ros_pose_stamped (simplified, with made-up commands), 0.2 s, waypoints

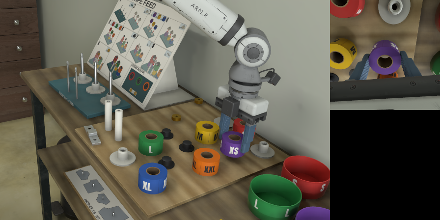R 609 -463 875, -1 0 -100, 8 -100 0, 57. Camera 41 -984 1319, 51 73 -45, 84 -54 7
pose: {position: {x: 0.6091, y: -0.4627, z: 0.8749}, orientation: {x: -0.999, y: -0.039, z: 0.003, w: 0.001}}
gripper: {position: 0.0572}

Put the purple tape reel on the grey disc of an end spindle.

pose: {position: {x: 0.6008, y: -0.4307, z: 0.9073}, orientation: {x: -0.999, y: -0.039, z: 0.003, w: 0.000}}
gripper: {position: 0.0492}
